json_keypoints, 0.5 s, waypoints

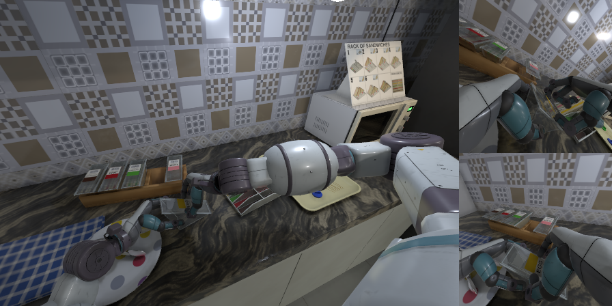R 604 -159 89, 10 50 -86, 98 -20 -1, 26, tips 24 25 134, 25 89 135, 9 56 78. L 609 -128 62, -21 -89 -41, -98 22 2, 53, tips 21 -23 153, 30 -96 155, 6 -97 154. Base. Head -34 35. Camera 176 -50 595, 68 -46 -57, -56 -83 0
{"right": {"points": [592.5, -219.6, 192.1, 581.3, -154.6, 89.1, 626.9, -164.0, 88.8], "thumb": [24.0, 25.4, 134.3], "index": [24.9, 88.9, 135.0], "middle": [8.6, 55.7, 78.2]}, "left": {"points": [633.5, -22.0, 111.4, 572.9, -120.5, 62.8, 644.3, -136.4, 61.1], "thumb": [21.1, -22.6, 152.6], "index": [30.3, -95.6, 154.5], "middle": [5.8, -96.7, 154.3]}, "base": [0.0, 0.0, 0.000], "head": [-0.598, 0.607]}

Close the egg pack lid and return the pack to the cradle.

{"right": {"points": [592.5, -220.1, 192.6, 588.8, -156.4, 89.8, 619.5, -162.7, 89.5], "thumb": [26.1, 47.0, 127.3], "index": [28.2, 69.2, 127.2], "middle": [8.6, 55.7, 78.1]}, "left": {"points": [633.4, -21.9, 110.7, 568.4, -119.3, 61.9, 648.6, -137.2, 60.0], "thumb": [21.5, -16.1, 152.8], "index": [30.4, -102.0, 154.6], "middle": [5.9, -102.7, 154.3]}, "base": [-0.1, 0.0, 0.000]}
